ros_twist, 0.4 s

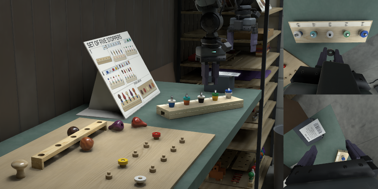R 359 -330 201, 0 0 -100, -96 27 0, 94. L 392 2 121, 0 0 -100, -74 -67 0, 26. Base. Camera -46 1482 439, 42 -88 -23, -90 -43 -1

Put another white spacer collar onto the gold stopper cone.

right_twist: {linear: {x: 0.000, y: 0.000, z: 0.000}, angular: {x: 0.00, y: 0.00, z: 0.00}}
right_gripper: {position: 0.094}
left_twist: {linear: {x: 0.010, y: -0.167, z: 0.001}, angular: {x: 0.00, y: 0.00, z: 0.00}}
left_gripper: {position: 0.001}
cmd_vel: {linear: {x: 0.000, y: 0.000}, angular: {z: 0.000}}
